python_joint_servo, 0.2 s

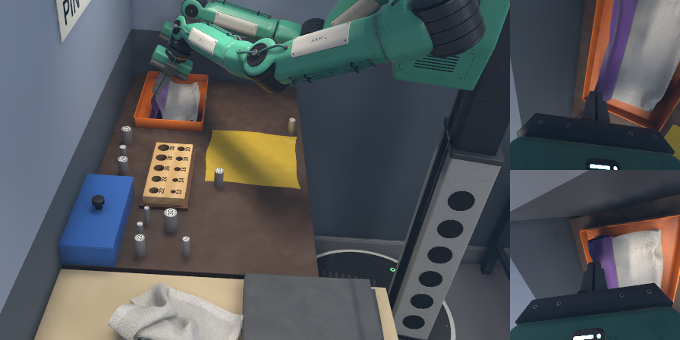R joints 35 9 -5 65 15 -74 81, 777 -291 100, 43 8 -90, -89 -16 -44, 2. L joints 56 -16 -61 37 18 -70 -27, 744 -119 101, 43 7 -90, -88 -17 -43, 2. Torso joints 796. Base. Camera 272 1252 899, 9 -80 -60, -98 -18 8
right.servo_j([0.617, 0.156, -0.092, 1.140, 0.262, -1.298, 1.407])
right.gripper.move(0.002)
left.servo_j([0.973, -0.277, -1.066, 0.637, 0.316, -1.214, -0.473])
left.gripper.move(0.002)
torso.move(0.796)
base.move(0.000, 0.000, 0.000)

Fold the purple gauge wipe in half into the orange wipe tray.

right.servo_j([0.585, 0.161, -0.088, 1.168, 0.263, -1.303, 1.407])
right.gripper.move(0.004)
left.servo_j([0.945, -0.266, -1.074, 0.676, 0.307, -1.231, -0.456])
left.gripper.move(0.004)
